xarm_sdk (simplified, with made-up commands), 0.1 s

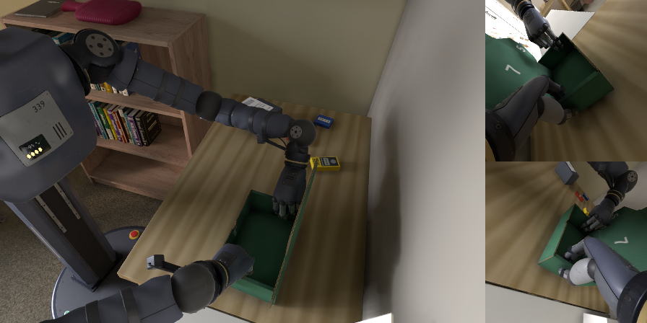R 561 9 838, 11 6 -99, -2 100 6, 4, tips 15 36 124, 24 55 125, 7 56 126, -10 43 56, -22 42 51. L 599 233 826, 11 -4 -99, -5 100 -5, 4, tips 23 -29 126, 23 -48 123, 6 -48 122, -10 -44 56, -22 -42 51. Base. Camera 718 -240 1505, -32 63 -71, 89 45 -1
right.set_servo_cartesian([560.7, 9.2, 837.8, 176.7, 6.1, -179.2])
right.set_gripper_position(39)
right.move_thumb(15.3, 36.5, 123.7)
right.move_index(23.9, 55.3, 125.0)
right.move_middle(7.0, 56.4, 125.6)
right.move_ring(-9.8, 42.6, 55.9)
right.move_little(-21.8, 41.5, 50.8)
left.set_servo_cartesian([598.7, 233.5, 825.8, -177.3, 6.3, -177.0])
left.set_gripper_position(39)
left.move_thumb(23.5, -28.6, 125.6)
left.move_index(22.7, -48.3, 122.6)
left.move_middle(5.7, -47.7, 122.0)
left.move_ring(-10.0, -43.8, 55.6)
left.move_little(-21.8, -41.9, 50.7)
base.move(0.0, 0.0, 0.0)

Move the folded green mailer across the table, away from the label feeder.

right.set_servo_cartesian([560.4, 7.9, 837.1, 176.8, 6.0, -179.1])
right.set_gripper_position(0)
right.move_thumb(15.3, 42.0, 122.2)
right.move_index(22.9, 53.3, 124.0)
right.move_middle(6.5, 53.9, 124.6)
right.move_ring(-9.9, 42.8, 55.6)
right.move_little(-21.5, 41.6, 50.9)
left.set_servo_cartesian([597.9, 235.2, 826.6, -177.0, 6.0, -176.5])
left.set_gripper_position(0)
left.move_thumb(24.0, -34.6, 123.6)
left.move_index(22.2, -46.3, 121.6)
left.move_middle(5.7, -45.2, 121.0)
left.move_ring(-10.1, -43.7, 55.5)
left.move_little(-21.3, -41.5, 50.6)
